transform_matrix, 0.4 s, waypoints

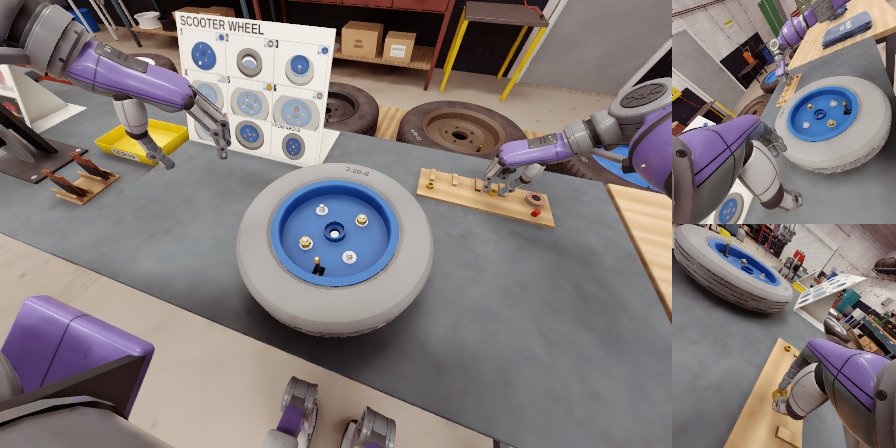R 638 -199 42, 1 4 -100, 4 100 4, 4, tips 15 32 125, 16 59 125, 7 44 68, -10 40 60. L 373 317 197, 0 0 -100, -64 76 0, 60, tips 15 -9 124, 21 -85 125, 4 -84 125, -12 -85 122. Base. Head 19 55. Camera 179 24 411, 55 19 -81, 33 -94 0
right matrix: -0.999 0.043 0.006 0.638 0.043 0.998 0.038 -0.199 -0.004 0.039 -0.999 0.042; gripper: 0.004; thumb: 0.015 0.032 0.125; index: 0.016 0.059 0.125; middle: 0.007 0.044 0.068; ring: -0.010 0.040 0.060
left matrix: -0.764 -0.645 0.000 0.373 -0.645 0.764 -0.001 0.317 0.001 -0.001 -1.000 0.197; gripper: 0.060; thumb: 0.015 -0.009 0.124; index: 0.021 -0.085 0.125; middle: 0.004 -0.084 0.125; ring: -0.012 -0.085 0.122
base: 0.000 0.000 0.000
head: 0.333 0.952

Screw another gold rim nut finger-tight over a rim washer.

right matrix: -0.999 -0.051 0.002 0.608 -0.051 0.998 0.046 -0.149 -0.004 0.046 -0.999 0.091; gripper: 0.000; thumb: 0.016 0.045 0.121; index: 0.018 0.048 0.121; middle: 0.007 0.044 0.064; ring: -0.010 0.041 0.057
left matrix: -0.764 -0.645 0.000 0.373 -0.645 0.764 -0.001 0.317 0.000 -0.001 -1.000 0.197; ring: -0.012 -0.084 0.122
